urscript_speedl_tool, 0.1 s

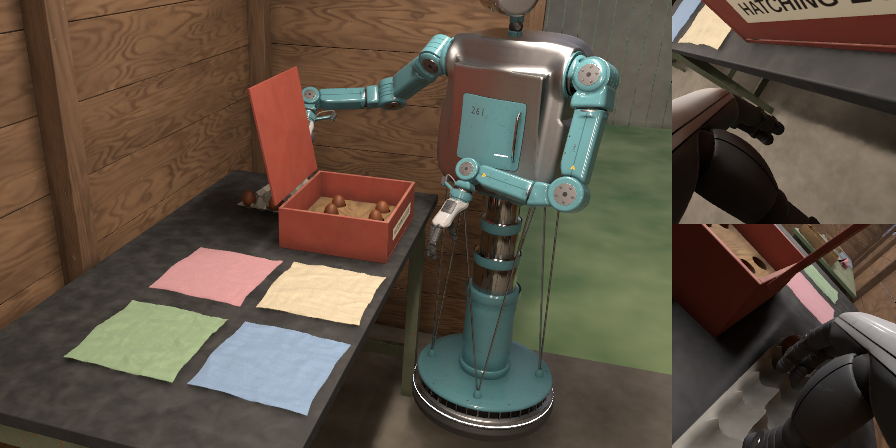R -95 708 2188, -4 99 -17, -21 -17 -96, 62, tips 15 8 125, 21 85 126, 4 85 126. L 316 821 1774, 7 99 7, 67 -10 73, 96, tips 15 12 123, 21 -106 124, 4 -106 125. Base. Camera 1618, 1 39 92, 100 -1 0

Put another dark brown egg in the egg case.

speedl(in_tool([-0.012, 0.021, 0.010, -0.01, 0.01, -0.05]), a=5) # right
rq_move(90) # right
set_thumb([0.000, 0.000, 0.000]) # right
set_index([0.000, 0.000, 0.000]) # right
set_middle([0.000, 0.000, 0.000]) # right
speedl(in_tool([0.000, 0.000, 0.000, 0.00, 0.00, 0.00]), a=5) # left
rq_move(0) # left
set_thumb([0.000, 0.000, 0.000]) # left
set_index([0.000, 0.000, 0.000]) # left
set_middle([0.000, 0.000, 0.000]) # left
set_base([0.000, 0.000, 0.00])
